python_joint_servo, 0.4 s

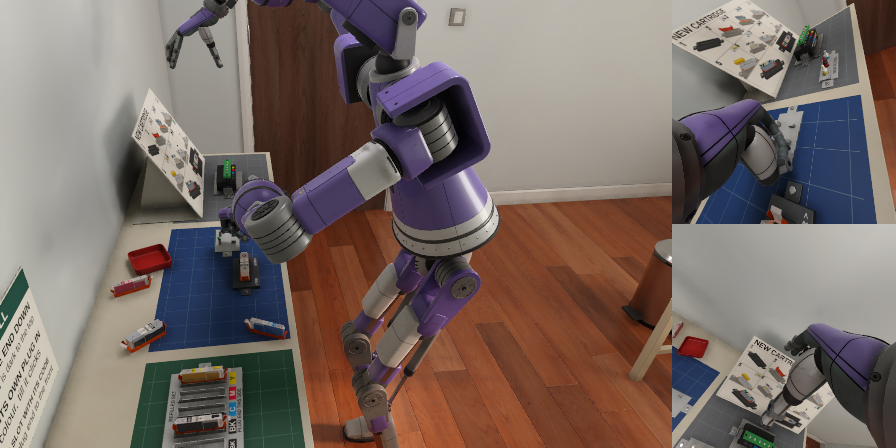R joints 10 117 22 104 103 -59 26, 480 -369 428, 0 0 -100, 100 0 0, 96, tips 15 -12 123, 21 106 124, 4 106 125, -13 107 122. L joints 80 15 -100 98 28 -48 50, 398 -134 28, 3 -4 -100, -59 81 -5, 0, tips 18 -39 106, 19 -52 107, 6 -45 64, -10 -42 58. Torso joints 480. Base. Camera 360 1001 773, -16 -84 -52, -98 17 4
right.servo_j([0.173, 2.036, 0.379, 1.807, 1.798, -1.034, 0.445])
right.gripper.move(0.096)
right.move_thumb(0.015, -0.012, 0.123)
right.move_index(0.021, 0.106, 0.124)
right.move_middle(0.004, 0.106, 0.125)
right.move_ring(-0.013, 0.107, 0.122)
left.servo_j([1.402, 0.261, -1.751, 1.711, 0.497, -0.829, 0.867])
left.gripper.move(0.000)
left.move_thumb(0.018, -0.039, 0.106)
left.move_index(0.019, -0.052, 0.107)
left.move_middle(0.006, -0.045, 0.064)
left.move_ring(-0.010, -0.042, 0.058)
torso.move(0.480)
base.move(0.000, 0.000, 0.000)

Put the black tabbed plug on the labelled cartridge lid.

right.servo_j([0.171, 2.036, 0.379, 1.807, 1.797, -1.032, 0.446])
left.servo_j([1.236, 0.244, -1.678, 1.845, 0.195, -1.236, 1.249])
left.move_thumb(0.018, -0.042, 0.104)
left.move_index(0.019, -0.049, 0.106)
left.move_middle(0.006, -0.044, 0.065)
